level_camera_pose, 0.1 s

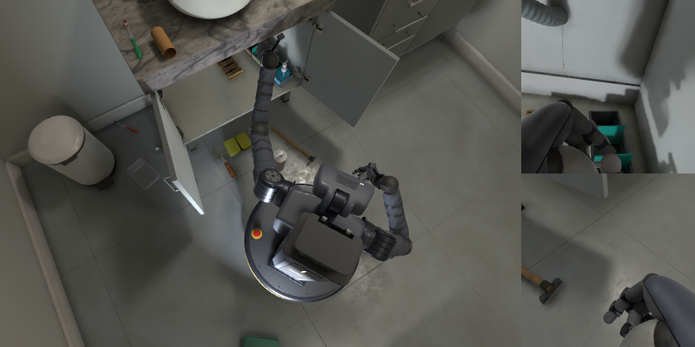R 464 1348 460, -62 78 1, 45 35 82, 22, tips 14 22 124, 15 73 125, 6 44 74, -10 40 66, -21 39 59. L 73 1165 1055, 47 71 52, 75 -1 -66, 8, tips 15 -30 124, 15 -61 125, 7 -45 63, -10 -43 56, -22 -41 51. Base. Camera 1621, 1 94 33, 100 -1 0
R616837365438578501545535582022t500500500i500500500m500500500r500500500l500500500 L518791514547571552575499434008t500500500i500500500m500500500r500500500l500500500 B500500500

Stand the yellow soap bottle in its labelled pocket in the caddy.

R616837365438578501545535582021m500499500 L522793519547571553574500433000t502487497i502512496m500500501l501500500
